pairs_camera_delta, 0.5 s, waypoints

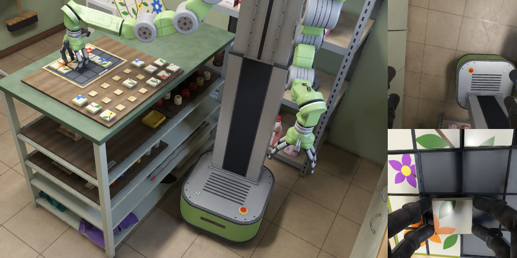R -534 -297 1777, -18 70 69, 82 49 -29, 46, tips 18 -31 146, 18 31 146, -18 32 146, -18 -31 146. L 351 112 1413, -8 75 66, -91 -32 25, 126, tips 18 74 147, 18 -74 147, -18 -74 147, -18 74 147. Base. Camera 1034, 8 -75 -66

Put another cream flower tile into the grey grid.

R: position x=-15 y=-8 z=+6 rotation rx=+1.2 ry=-1.1 rz=+1.4 grip=+4 thumb thumb_x=+0 thumb_y=-2 thumb_z=+0 index index_x=+0 index_y=+2 index_z=+0 middle middle_x=+0 middle_y=+1 middle_z=+0 ring ring_x=+0 ring_y=-3 ring_z=+0 | L: position x=+0 y=+0 z=+0 | base forward=+0 left=+0 turn_left=+0.0
